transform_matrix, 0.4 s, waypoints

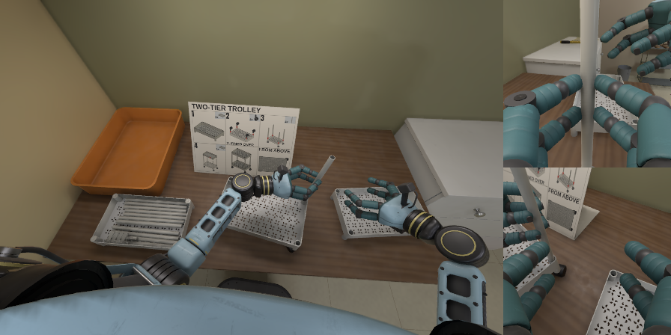R 417 -261 244, 71 49 -50, 57 -82 1, 70, tips 19 -43 131, 19 43 131, -19 43 131, -19 -43 131. L 449 -139 220, 25 -97 -4, -97 -25 0, 8, tips 19 13 129, 19 -11 130, -19 -12 130, -19 13 130. Base. Head 8 56. Camera 121 9 749, 55 8 -83, 14 -99 0
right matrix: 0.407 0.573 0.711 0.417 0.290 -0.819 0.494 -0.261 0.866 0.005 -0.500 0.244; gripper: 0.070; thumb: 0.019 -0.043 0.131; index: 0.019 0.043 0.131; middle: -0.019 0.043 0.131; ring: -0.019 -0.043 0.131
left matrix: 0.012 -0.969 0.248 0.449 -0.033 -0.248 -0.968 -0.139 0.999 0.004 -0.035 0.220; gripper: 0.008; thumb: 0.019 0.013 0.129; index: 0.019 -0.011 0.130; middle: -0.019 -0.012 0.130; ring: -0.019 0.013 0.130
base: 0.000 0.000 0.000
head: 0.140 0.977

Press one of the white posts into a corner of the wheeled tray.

right matrix: 0.407 0.573 0.711 0.417 0.291 -0.819 0.494 -0.261 0.866 0.006 -0.500 0.244
left matrix: -0.002 -0.969 0.248 0.448 0.008 -0.248 -0.969 -0.133 1.000 0.000 0.008 0.216; gripper: 0.000; thumb: 0.019 0.002 0.124; index: 0.019 0.005 0.122; middle: -0.019 0.006 0.121; ring: -0.019 -0.007 0.120
